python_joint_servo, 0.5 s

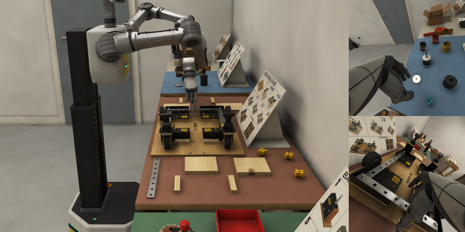R joints 99 20 -109 91 -85 92 -5, 495 -49 896, 3 -2 -100, 3 -100 2, 73, tips 9 -10 133, 17 112 134, 7 46 83, -11 43 73. L joints 93 98 -94 118 -95 104 -11, 431 483 1073, 28 4 -96, 62 -77 14, 36, tips 14 -24 134, 25 -77 135, 6 -77 135, -11 -77 131. Torso joints 737. Base. Camera 451 -2018 1508, -3 94 -33, 100 3 -2
right.servo_j([1.729, 0.355, -1.909, 1.597, -1.490, 1.597, -0.082])
right.gripper.move(0.073)
right.move_thumb(0.009, -0.010, 0.133)
right.move_index(0.017, 0.112, 0.134)
right.move_middle(0.007, 0.046, 0.083)
right.move_ring(-0.011, 0.043, 0.073)
left.servo_j([1.623, 1.718, -1.634, 2.061, -1.663, 1.814, -0.189])
left.gripper.move(0.036)
left.move_thumb(0.014, -0.024, 0.134)
left.move_index(0.025, -0.077, 0.135)
left.move_middle(0.006, -0.077, 0.135)
left.move_ring(-0.011, -0.077, 0.131)
torso.move(0.737)
base.move(0.000, 0.000, 0.000)

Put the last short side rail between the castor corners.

right.servo_j([1.743, 0.387, -1.905, 1.619, -1.480, 1.606, -0.078])
right.gripper.move(0.058)
right.move_thumb(0.011, 0.000, 0.134)
right.move_index(0.017, 0.099, 0.135)
right.move_middle(0.007, 0.047, 0.081)
right.move_ring(-0.010, 0.043, 0.072)
left.move_middle(0.006, -0.076, 0.135)
